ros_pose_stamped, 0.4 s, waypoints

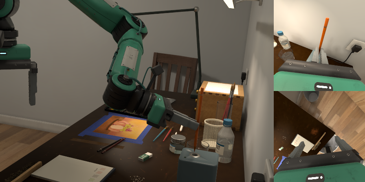R 543 85 294, 0 0 -100, 0 -100 0, 110. L 636 530 222, 45 82 -36, 87 -48 0, 6. Camera 1254 17 497, -85 47 -24, 47 88 6
right_pose: {position: {x: 0.5434, y: 0.0850, z: 0.2943}, orientation: {x: 1.000, y: 0.000, z: -0.001, w: 0.001}}
right_gripper: {position: 0.1100}
left_pose: {position: {x: 0.6364, y: 0.5304, z: 0.2220}, orientation: {x: -0.710, y: -0.417, z: -0.488, w: 0.290}}
left_gripper: {position: 0.0063}

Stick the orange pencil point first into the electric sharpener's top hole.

right_pose: {position: {x: 0.5434, y: 0.0850, z: 0.2942}, orientation: {x: 1.000, y: 0.000, z: 0.000, w: 0.001}}
left_pose: {position: {x: 0.6368, y: 0.5339, z: 0.2054}, orientation: {x: -0.710, y: -0.417, z: -0.488, w: 0.290}}
left_gripper: {position: 0.0002}
